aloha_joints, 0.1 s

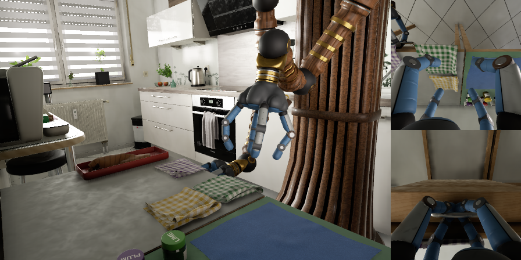R joints -40 -8 12 65 -131 -38 97, 648 -115 680, 100 0 -8, 6 71 70, 2, tips 0 -13 171, 9 -1 170, 2 9 170, -9 -1 170. L joints -76 33 87 115 -28 -95 -69, 644 166 886, 30 0 -95, -67 71 -21, 104, tips 0 62 179, 62 0 179, 0 -62 179, -62 0 179. Torso joints 434. Base. Camera 1173 630 1100, -58 -79 -22, -80 60 -5
[-1.329, 0.569, 1.513, 2.001, -0.490, -1.667, -1.201, 0.53, 0.000, 0.062, 0.179, 0.062, 0.000, 0.179, 0.000, -0.062, 0.179, -0.062, 0.000, 0.179, -0.693, -0.142, 0.209, 1.141, -2.286, -0.663, 1.694, 0.01, 0.000, -0.013, 0.171, 0.009, -0.001, 0.170, 0.002, 0.009, 0.170, -0.009, -0.001, 0.170, 0.434, 0.000, 0.000, 0.000]

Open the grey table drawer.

[-1.330, 0.568, 1.514, 2.002, -0.490, -1.667, -1.201, 0.53, 0.000, 0.062, 0.179, 0.062, 0.000, 0.179, 0.000, -0.062, 0.179, -0.062, 0.000, 0.179, -0.693, -0.149, 0.204, 1.146, -2.280, -0.665, 1.690, 0.00, 0.000, -0.003, 0.165, -0.007, 0.000, 0.159, 0.000, -0.008, 0.158, 0.008, 0.000, 0.158, 0.434, 0.000, 0.000, 0.000]
